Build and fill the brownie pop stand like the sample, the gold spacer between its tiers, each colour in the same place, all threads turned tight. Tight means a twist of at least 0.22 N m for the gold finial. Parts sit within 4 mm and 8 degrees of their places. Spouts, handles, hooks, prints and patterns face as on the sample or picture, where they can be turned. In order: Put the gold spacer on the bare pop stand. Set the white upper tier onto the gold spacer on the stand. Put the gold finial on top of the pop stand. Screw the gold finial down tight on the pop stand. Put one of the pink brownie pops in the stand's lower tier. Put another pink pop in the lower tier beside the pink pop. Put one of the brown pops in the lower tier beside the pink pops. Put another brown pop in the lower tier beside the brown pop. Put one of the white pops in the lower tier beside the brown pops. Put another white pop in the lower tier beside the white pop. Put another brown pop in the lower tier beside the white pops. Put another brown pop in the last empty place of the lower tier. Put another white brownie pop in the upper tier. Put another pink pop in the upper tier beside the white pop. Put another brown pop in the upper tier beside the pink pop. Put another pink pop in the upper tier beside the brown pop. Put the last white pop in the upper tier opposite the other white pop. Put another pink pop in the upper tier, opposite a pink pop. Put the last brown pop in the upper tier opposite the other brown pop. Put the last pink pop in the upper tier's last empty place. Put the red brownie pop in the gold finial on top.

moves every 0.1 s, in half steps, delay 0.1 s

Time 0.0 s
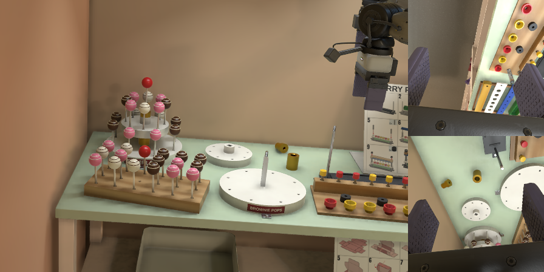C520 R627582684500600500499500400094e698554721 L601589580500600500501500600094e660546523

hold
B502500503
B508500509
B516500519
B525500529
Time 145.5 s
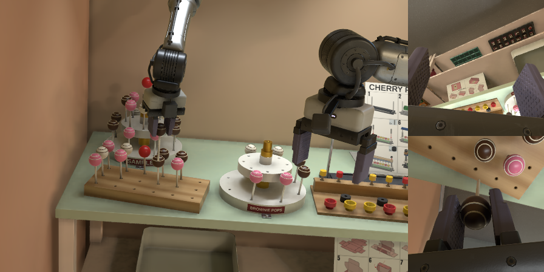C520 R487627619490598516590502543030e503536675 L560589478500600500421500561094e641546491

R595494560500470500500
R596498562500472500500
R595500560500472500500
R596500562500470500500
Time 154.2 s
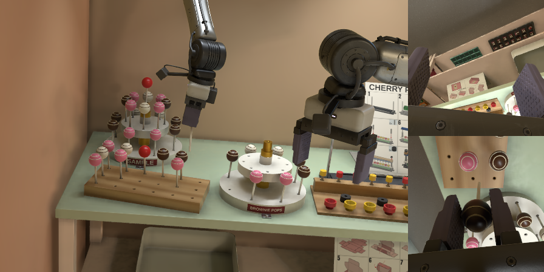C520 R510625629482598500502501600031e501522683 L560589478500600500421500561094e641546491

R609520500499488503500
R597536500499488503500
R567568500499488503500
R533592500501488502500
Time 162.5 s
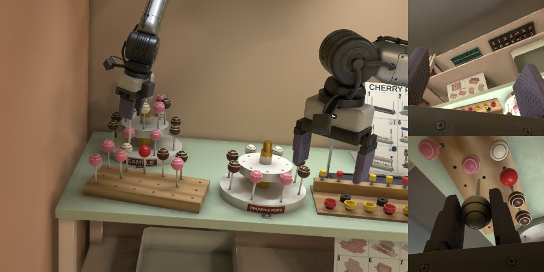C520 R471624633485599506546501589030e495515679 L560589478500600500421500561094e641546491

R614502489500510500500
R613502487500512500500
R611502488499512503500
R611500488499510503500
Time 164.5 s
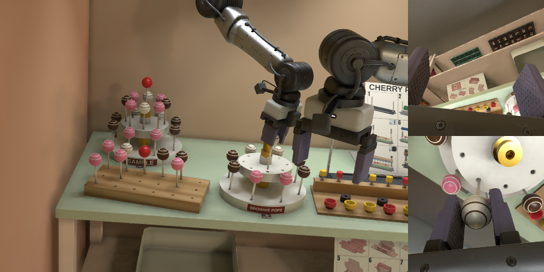C520 R558632624483598510571505570030e519552676 L560589478500600500421500561094e641546491

R500508496
R500514496
R499516498
R498516501
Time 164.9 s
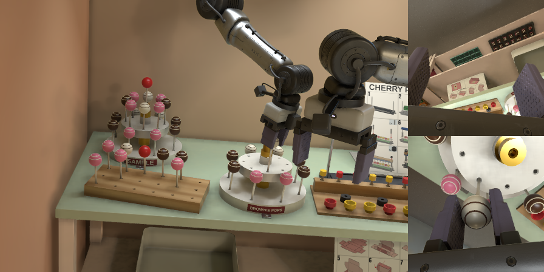C520 R558635624483598510571505570030e520553676 L560589478500600500421500561094e641546491

R498516501
R500516500
R500514500
R500508500
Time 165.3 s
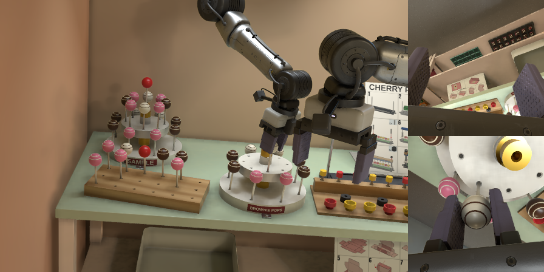C520 R558638624483598510571505571030e521554675 L560589478500600500421500561094e641546491

hold
hold
R500500500
R500500500500500500509
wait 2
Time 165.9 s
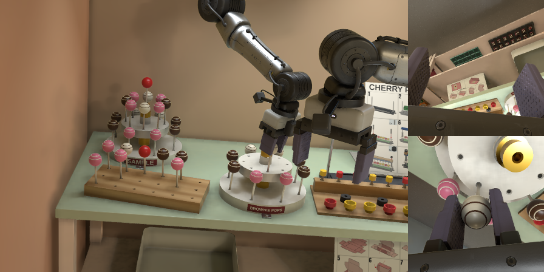C520 R558638624483598510571505571034e521554675 L560589478500600500421500561094e641546491

hold
R500496500
R500470500
R494444502
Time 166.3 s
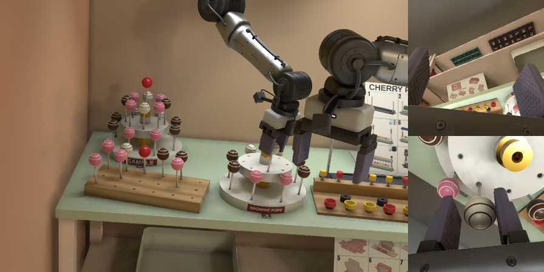C520 R558636624483598510571505571039e520554675 L560589478500600500421500561094e641546491

R468434502498502501500
R439442501498502504500
R411472502496502505500
R400502502
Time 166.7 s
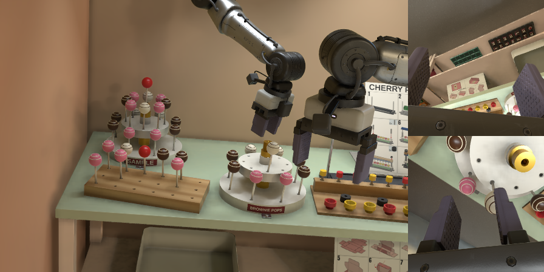C520 R547625624481598509571508570039e512544679 L560589478500600500421500561094e641546491

R393518504497502502500
R392518502
R395518503497500502500
R394518501495500503500
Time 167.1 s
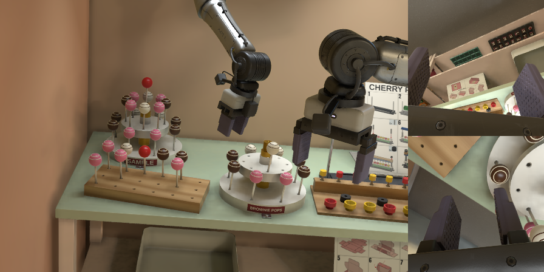C520 R525629624480598507572510569039e505534679 L560589478500600500421500561094e641546491

R395520503498502504500
R392520502498502504500
R392518502497502502500
R393518504497502502500
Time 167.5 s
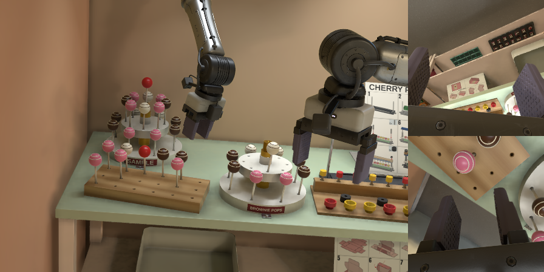C520 R505633625478597505572513568039e502530679 L560589478500600500421500561094e641546491

R394518501497502502500
R394520501497500502500
R394518501496500505500
R395518503
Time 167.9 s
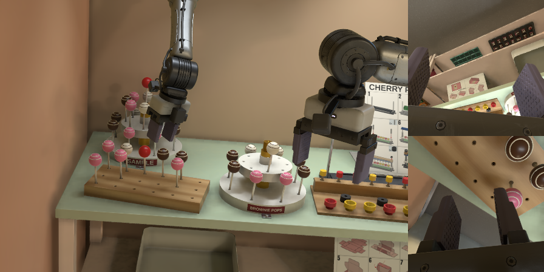C520 R480637625476597503573516567039e499529675 L560589478500600500421500561094e641546491

R395518503497502502500
R394518501497502502500
R394518501498502504500
R398520501498502504500
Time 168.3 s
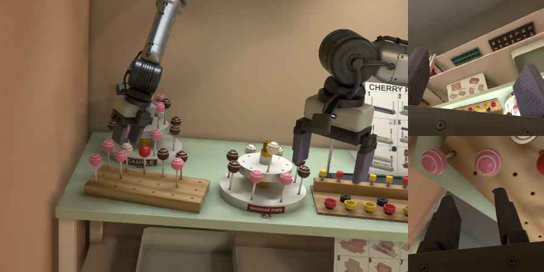C520 R458641626475597501573518566039e498533669 L560589478500600500421500561094e641546491

R414524503
R436524503497500502500
R465518501
hold
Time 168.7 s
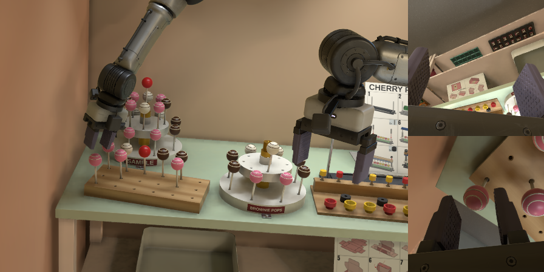C520 R444646626474596499573521565039e498539660 L560589478500600500421500561094e641546491

hold
hold
hold
R503504501499500498500
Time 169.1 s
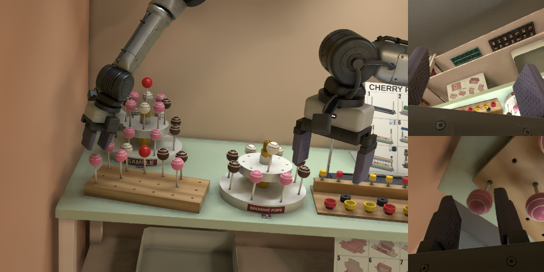C520 R444646626473596499573521565039e498539660 L560589478500600500421500561094e641546491

R503512501
R503524493499500498500
R502534489
R499538487
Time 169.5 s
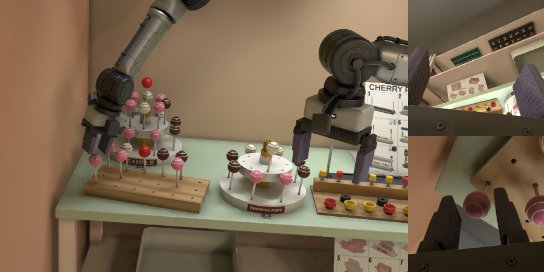C520 R444649626475597498573520565039e499541658 L560589478500600500421500561094e641546491

R497536492
R498522497
hold
hold
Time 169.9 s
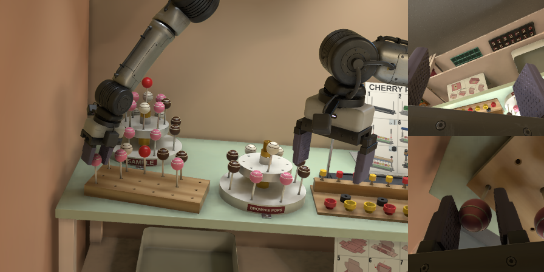C520 R444655624475597498573520565039e502548651 L560589478500600500421500561094e641546491

R499500498500500500494
hold
hold
hold
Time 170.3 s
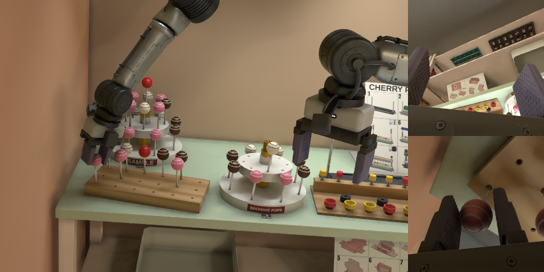C520 R444655624475597498573520565034e502548650 L560589478500600500421500561094e641546491

hold
hold
hold
hold
R500500500500500500497
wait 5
R500472500e483470525
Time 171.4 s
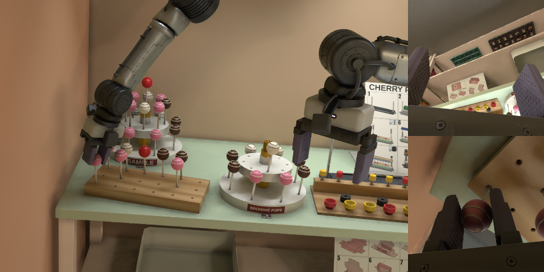C520 R444655624475597498573520565031e502548650 L560589478500600500421500561094e641546491

R498444501498498501500e472444549
R495414503
R503400501500496500500
R523400499500494500500
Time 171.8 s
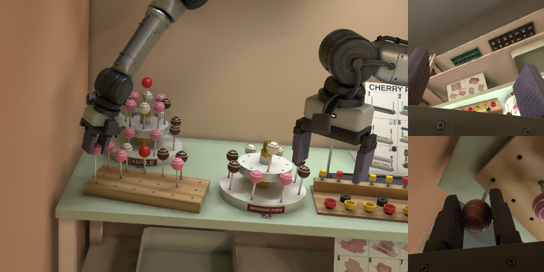C520 R444645624474597498573521565031e497539659 L560589478500600500421500561094e641546491

R549412502499494503500
R581444505
R603476505500496500500
R612494505500494500500
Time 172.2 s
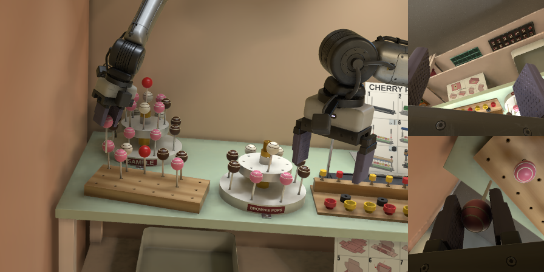C520 R456627625472596497570523568031e495521675 L560589478500600500421500561094e641546491

R615498505498494501500
R613498506498496501500
R613498506500496500500
R612496505501496502500
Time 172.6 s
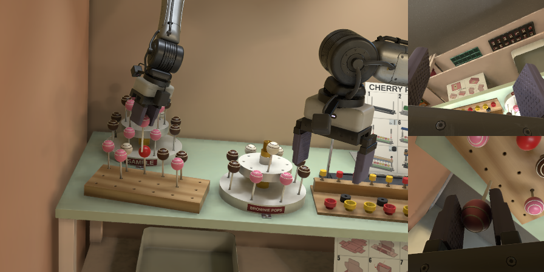C520 R479626626471596495567524570031e497518680 L560589478500600500421500561094e641546491

R612498505499494503500
R615498505
R613498506500496500500
R612498505501496502500
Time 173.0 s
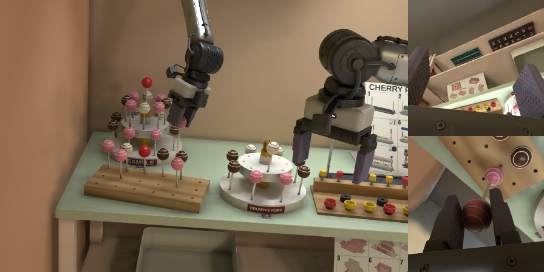C520 R503625627470595494564525572031e500522683 L560589478500600500421500561094e641546491

R612498505501494502500
R613498506
R610498506498496501500
R610504506499494503500
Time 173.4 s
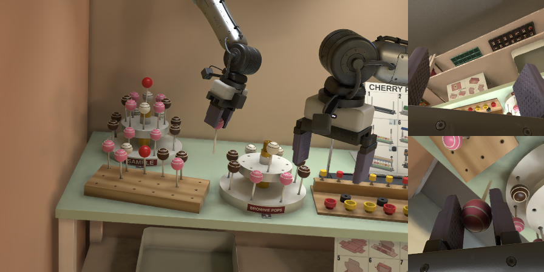C520 R524625628470595493562525574031e504528684 L560589478500600500421500561094e641546491

R608512505e541562498
R579530502501496502500
R543544501499496503500
R517534501
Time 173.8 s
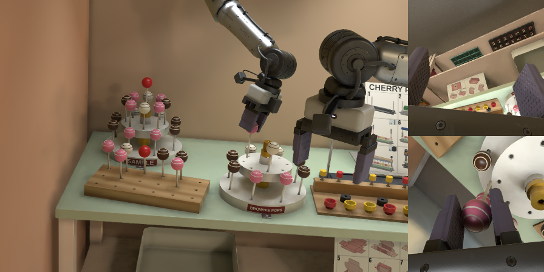C520 R545629629468594492559526577031e514542683 L560589478500600500421500561094e641546491

R506514501
hold
hold
R502502499
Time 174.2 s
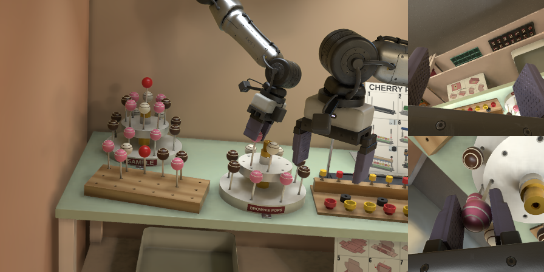C520 R547632629468594492558527577031e515544683 L560589478500600500421500561094e641546491

R501508497
R501514497
R499516498
R498516501
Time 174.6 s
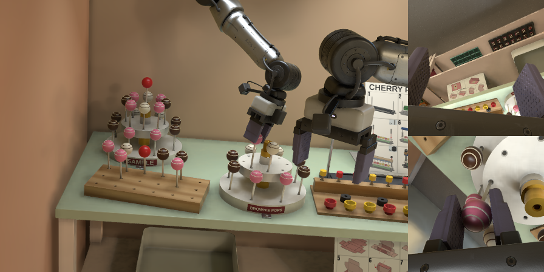C520 R547635629468594492558527577031e516545683 L560589478500600500421500561094e641546491

R498516501
R500516500
R500514500
R500508500
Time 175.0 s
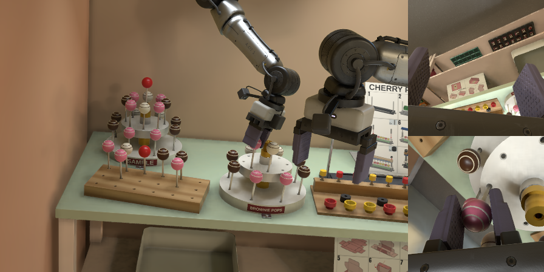C520 R547638629468594491558527577031e517546682 L560589478500600500421500561094e641546491

hold
hold
R500500500500500500509
hold
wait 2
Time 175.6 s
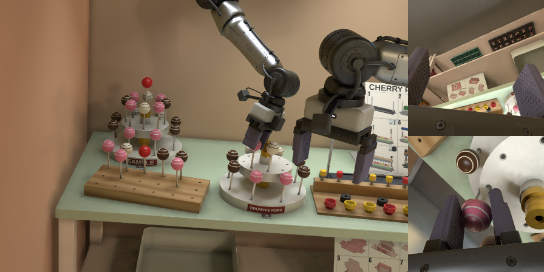C520 R547638629468594491558527577032e517547682 L560589478500600500421500561094e641546491

hold
hold
R500496500
R502472503502500499500
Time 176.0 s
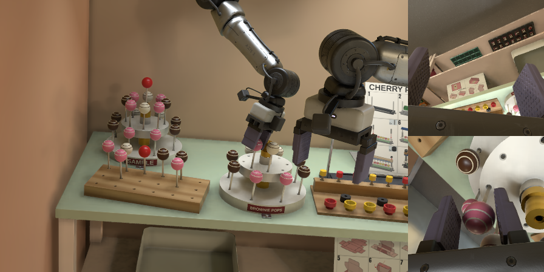C520 R547638629468594491558527577040e517547682 L560589478500600500421500561094e641546491

R501446509
R477434512506498494500
R448442514509496492500
R417472515509496492500
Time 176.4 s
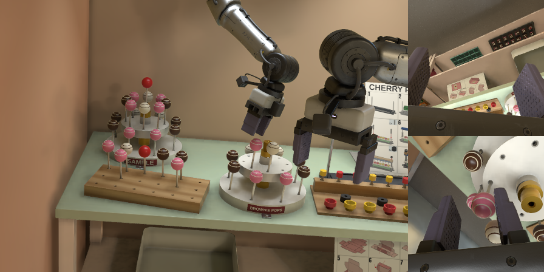C520 R542626631471596495558522579040e510536684 L560589478500600500421500561094e641546491

R405504518507498493500
R400522521507498493500
R400524521507498493500
R399524520507498493500
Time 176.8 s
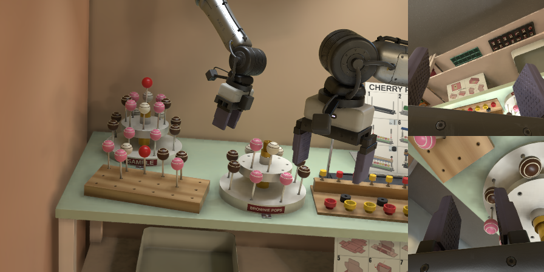C520 R524628634476597499557515580040e504527684 L560589478500600500421500561094e641546491

R399524520507498493500
R400522521507498493500
R400524521507498493500
R403530519508496495500
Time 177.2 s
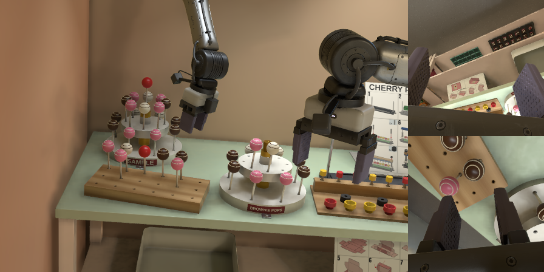C520 R500634639481598505557507582040e500521682 L560589478500600500421500561094e641546491

R412538518508496495500
R439550513506498494500
R467556507504498495500
R489540502503498498500
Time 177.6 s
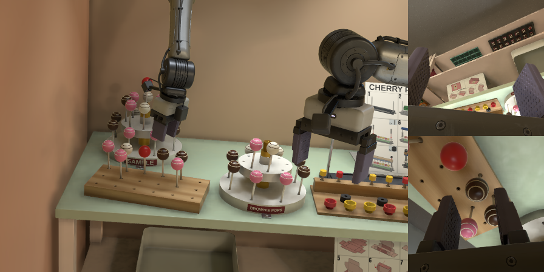C520 R486644642485599509555501583040e499527677 L560589478500600500421500561094e641546491

hold
hold
hold
R505520497499500498500
